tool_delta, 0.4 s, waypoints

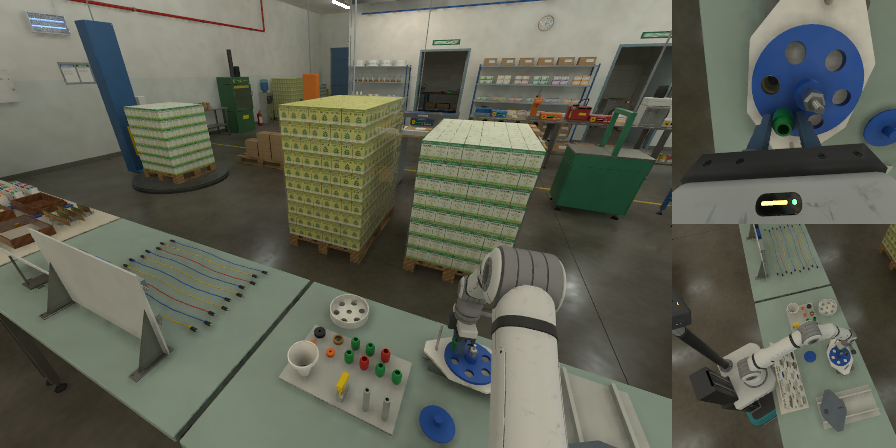R 384 763 608, 0 100 0, -19 0 -98, 35. Base. Camera 838, 0 48 88, 100 0 0

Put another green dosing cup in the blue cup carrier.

R498501466 B500500500
